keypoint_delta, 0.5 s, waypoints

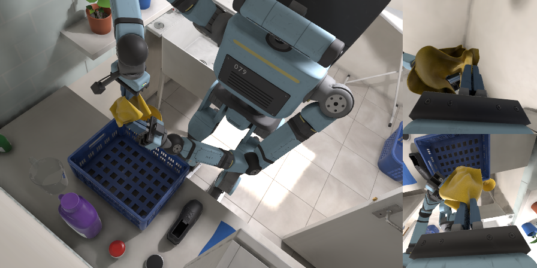R -78 678 526, -6 100 4, -82 -8 57, 6. L -62 780 482, -82 -58 4, -5 0 -100, 2. Camera 2107, 17 84 51, 98 -20 0

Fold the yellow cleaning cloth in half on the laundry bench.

R498503501501500500509502494 L505494495495507514496507504
